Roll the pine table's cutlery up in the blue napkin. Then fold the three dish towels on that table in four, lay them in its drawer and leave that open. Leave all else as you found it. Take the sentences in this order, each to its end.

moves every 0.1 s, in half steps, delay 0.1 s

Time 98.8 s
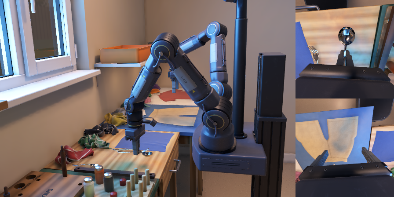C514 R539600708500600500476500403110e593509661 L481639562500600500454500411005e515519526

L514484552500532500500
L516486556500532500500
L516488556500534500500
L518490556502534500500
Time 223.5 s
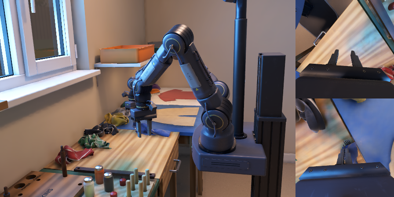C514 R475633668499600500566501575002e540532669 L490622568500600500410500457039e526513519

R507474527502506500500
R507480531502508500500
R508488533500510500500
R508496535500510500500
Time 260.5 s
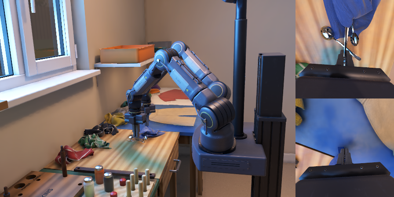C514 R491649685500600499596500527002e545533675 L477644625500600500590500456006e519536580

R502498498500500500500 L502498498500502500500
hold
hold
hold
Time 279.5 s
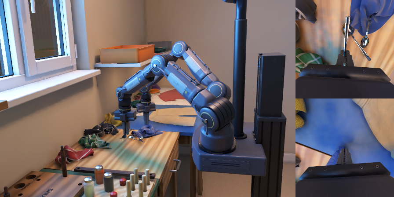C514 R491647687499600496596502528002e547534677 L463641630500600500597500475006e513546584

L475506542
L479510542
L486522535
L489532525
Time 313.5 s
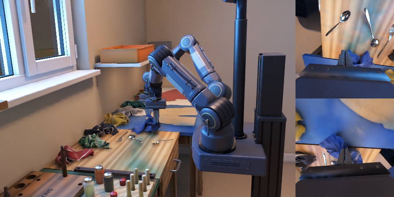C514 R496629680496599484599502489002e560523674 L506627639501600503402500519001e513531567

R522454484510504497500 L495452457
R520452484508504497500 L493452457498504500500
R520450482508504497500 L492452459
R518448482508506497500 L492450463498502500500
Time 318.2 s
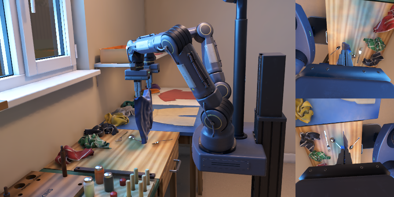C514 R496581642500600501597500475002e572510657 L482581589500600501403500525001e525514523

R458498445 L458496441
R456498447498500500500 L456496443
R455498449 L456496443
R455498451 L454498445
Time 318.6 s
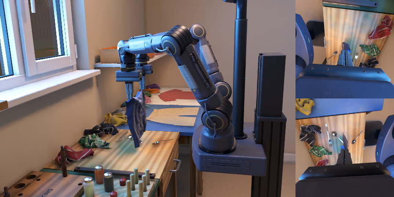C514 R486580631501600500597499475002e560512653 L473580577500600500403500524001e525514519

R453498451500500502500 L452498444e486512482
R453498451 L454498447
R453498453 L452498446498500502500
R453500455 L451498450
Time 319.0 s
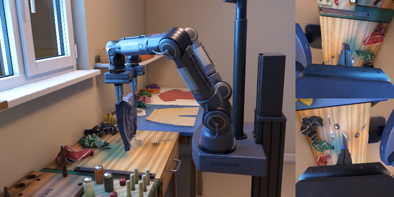C514 R475580620500600500597500475002e549516647 L461580565500600500403500524001e522517516

R451500454500500504500 L451500452500500504500
R449502454501500506500 L449502452501500506500
R448504458503500508500 L447504454501500508500
R446506460503500510500 L446506456503500510500
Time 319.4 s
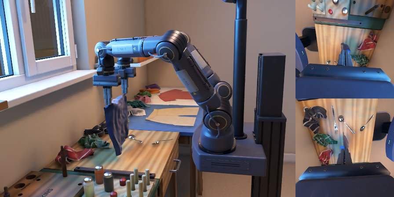C514 R464581610497600501597503475002e538522639 L450581555497600500403497524001e519519514

R444508460503500512500 L444506458503500512500
R448508464503500512500 L446506458503500512500
R457506471501500512500 L457506467503500510500
R468504478501500510500 L468504478501500508500
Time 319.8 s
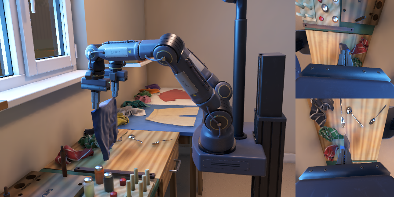C514 R452583602489599503596512475002e531527632 L438583546489599503404489524001e516522512

R485502490 L485500490
L498500498500500502500
hold
L504498502
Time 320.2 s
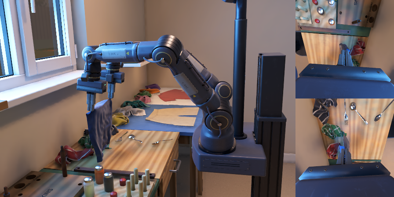C514 R450583601486599503596514475002e530528630 L436583544487599503404486524001e516522511

hold
hold
L504496502
R504498502 L504496504
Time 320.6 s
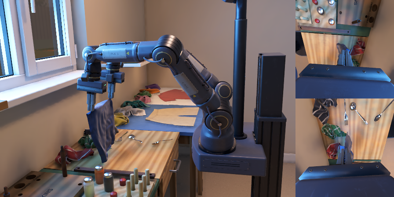C514 R450583601486599503596514475002e530528630 L436583544487599503404487524001e516522511

hold
hold
hold
hold
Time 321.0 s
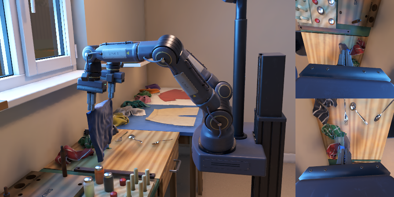C514 R450583601486599503596514475002e530528630 L436583545487599503404486524001e516522512

hold
hold
hold
hold
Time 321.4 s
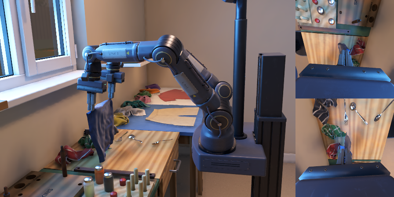C514 R450583601486599503596514475002e530528630 L436583545487599503404486524001e516522512

hold
hold
hold
hold
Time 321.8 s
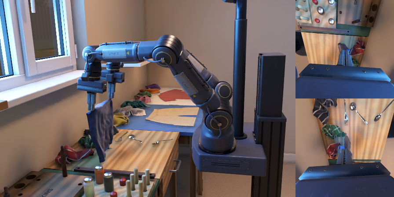C514 R450583601486599503596514475002e530528630 L436583545487599503404486524001e516522512

hold
hold
hold
R504510502 L504510500
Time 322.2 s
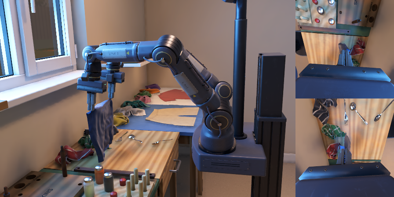C514 R450583601486599503596514475002e530528630 L436583545487599503404486524001e516522512

R508522503 L506522501
R510534503 L508536501502500500500
R514542502 L512544499
R518546500 L517548496
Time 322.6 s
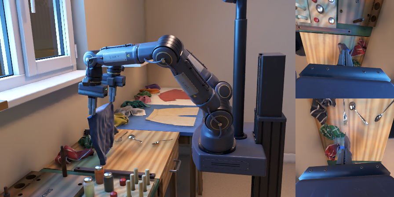C514 R451590601487599503596514475002e531528632 L437590545487599504404486524001e516522510

R522546498502500500500 L521546496500500502500
R526544497 L525542495
R531542495 L531542493
R535538494500500502500 L535540494500500502500
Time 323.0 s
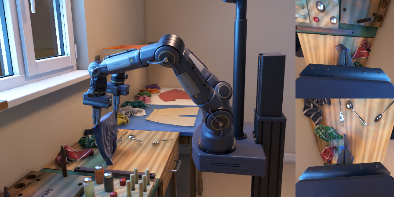C514 R457601600487599504596514476002e533526633 L442601543486599504404486524001e518521508

R537536494 L537536494
R539536492 L539534492
R539534492500500502500 L537534492502500502500
R539534492 L539534492
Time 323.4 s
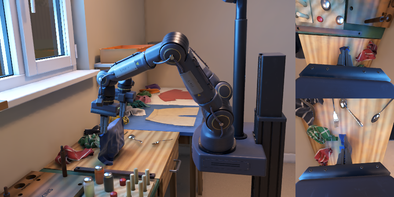C514 R464609598485599504596515476002e536523634 L450609542485599504404484524001e523519506

R539532492 L541532490
R539532492500502502500 L541530490
R541532492 L541532492500500502500
R541534492500500502500 L541532492
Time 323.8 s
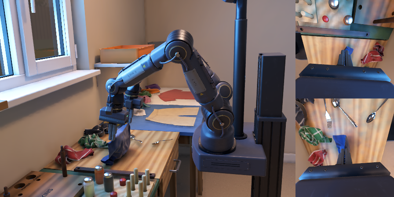C514 R473617596484599504595516475002e538521634 L459617539484599504404483524001e527518504

R539532492 L539532492
R537534492502500502500 L537534492500500502500
R537536492 L537536492
R537538492502500502500 L537538492502500502500
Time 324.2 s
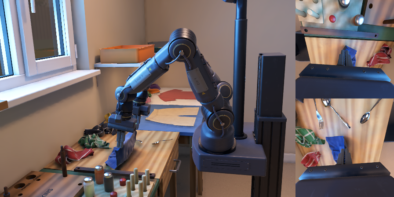C514 R481624594483598505595518476002e540520632 L466624537483598504405482524001e529517504

R537538494 L537538492502500502500
R537538492500500504500 L537538492500500504500
R537538492 L537538492
R537536492502500504500 L537536492500500502500
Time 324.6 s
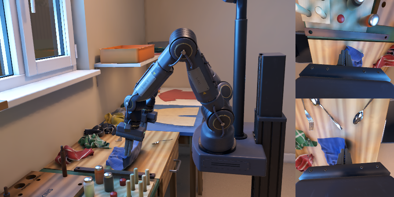C514 R488633592481598505595520476002e540520627 L474633535481598505405480524001e528517504

R537536492 L537534492502500504500
R539536492502500504500 L539534492502500504500
R539534492 L539534492502500504500
R541532490500500504500 L539534490500500504500
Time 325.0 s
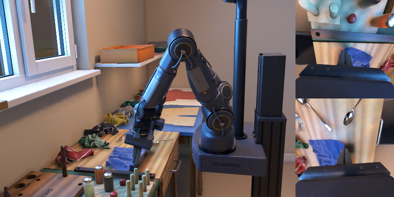C514 R497642590478597506594523476002e540520620 L483642533477597506406477524001e527517505

R539530492499500506500 L539530490500500504500e485500525
R535524494502500504500 L535522494500500504500e487498529
R529518495502500502500 L531516495e489498525
R525514495502500504500 L527516495500500502500e491504507
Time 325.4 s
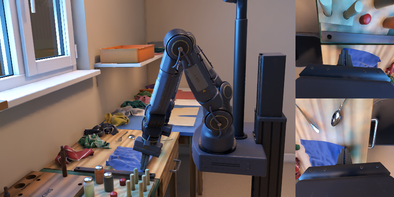C514 R504647588476597507594525476002e543520610 L489647532475597506406475524001e525516511

R527514495e521502454 L527516495502500502500e492512483
R525512495 L525512495502500504500e494516463
R519508496500500502500 L519508496
R510504499
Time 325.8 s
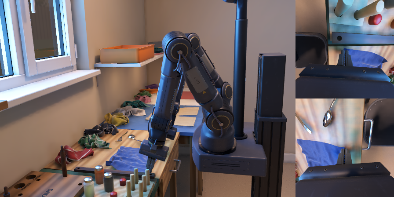C514 R508650587474596507593527476002e547521602 L494650530474596507407473524001e523519505

L502500502500500502500
L502498502
hold
hold
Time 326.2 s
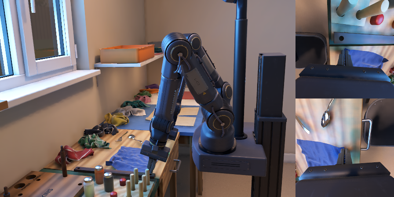C514 R509650587474596507593527476002e547521601 L494650530473596507407472524001e523520504

hold
hold
L500498500
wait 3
R502498502500500502514 L502498502500500500514
hold
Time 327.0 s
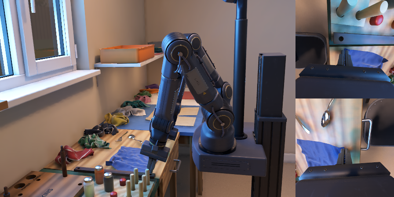C514 R509650587474596507593527476002e548521601 L494650530473596507407472524001e523519505

R502500500500500500500
R502500500
hold
hold
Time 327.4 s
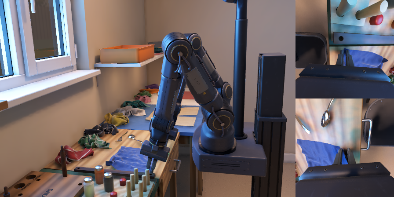C514 R509650587474596507593527476016e547521601 L494650530473596507407472524015e523519505

hold
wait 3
Le500508482
Le503512468
Le503512468
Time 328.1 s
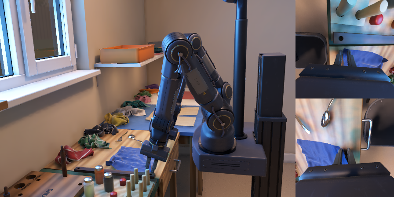C514 R509650587473596507593527476016e548521600 L494650530473596507407472524015e524521501

Le503512470
Le503514468
R510498499500500498500 L508500499500500498500
R519498496498500496500 L517500496498500496500
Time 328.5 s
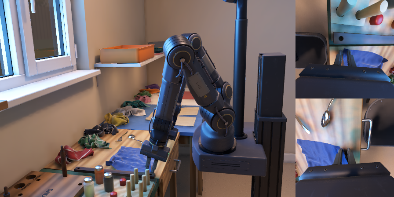C514 R509650587474596507593527476016e547520601 L494650530474596507407473524015e524523496

R531500495497500492500 L529498495497500492500
R543500491497498488500 L539498492497500488500
R533492494498500486500 L529492493496498485500e515486510
R514480500496500485500 L510480497496498485500e519486506
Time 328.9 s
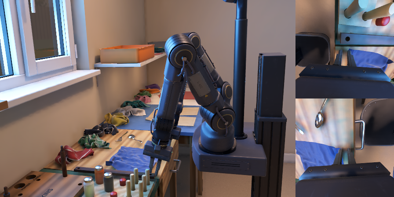C514 R516650585481598505595520476016e546520607 L500650529481598505405480524015e527520498

R499472506496500485500 L498472502497500488500e524488501
R493466509497500488500 L494466503497502488500
R489460511497500490500 L492458503497500488500
R484458516497498492500 L489454505499500490500
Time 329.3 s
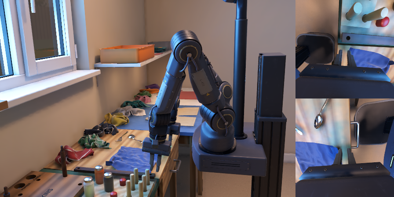C514 R515643586490600503597510476016e543518622 L499643528490599502404490524015e533517497

R481462524497496492503 L487454505499500492504
R479466530499496494500 L485458504499500494500
R480470534499494494505 L488464503499500494507
R480474536499492494500 L488468499
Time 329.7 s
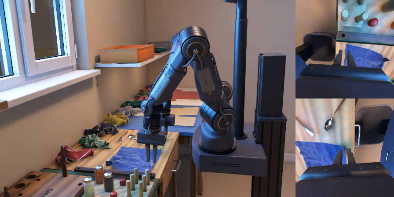C514 R510635592496600501598504478021e544517634 L496634529496600501403496524022e538515498

R478478538500492496500 L486470498498500496500
R478482540500492498500 L486472498
R477486542498490498504 L488476497498500498506
R479488542498490498500 L488480497
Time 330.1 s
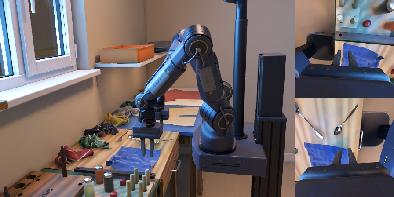C514 R505631600499600500599501485025e545518642 L493628529499600500403499524028e540514498

R479490542500490500500 L488482497500500498500
R482494536502492500500 L492486497
R487498525500494500500 L494490497
R495500513500496500500
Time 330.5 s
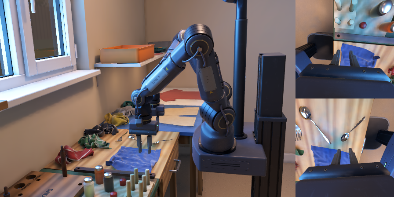C514 R501629608500600500600500492025e545519647 L490625528500600500403500524028e541514498

R499498506
hold
hold
hold
